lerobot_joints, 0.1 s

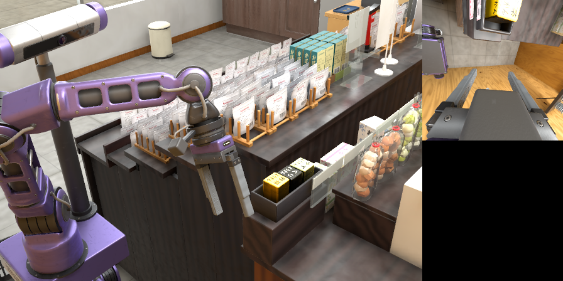R joints -140 -26 -85 91 -49 80 -36, 482 185 171, 43 -7 -90, 90 5 43, 73. Torso joints 108. Camera 933 -285 712, -62 59 -51, 71 70 -5
{"j1.pos": -139.9, "j2.pos": -25.9, "j3.pos": -85.5, "j4.pos": 91.4, "j5.pos": -49.4, "j6.pos": 79.7, "j7.pos": -35.6, "grip.pos": 92, "t1.pos": 107.7}

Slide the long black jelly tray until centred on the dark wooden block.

{"j1.pos": -130.9, "j2.pos": -25.1, "j3.pos": -78.5, "j4.pos": 92.5, "j5.pos": -47.5, "j6.pos": 80.7, "j7.pos": -38.4, "grip.pos": 100, "t1.pos": 107.6}
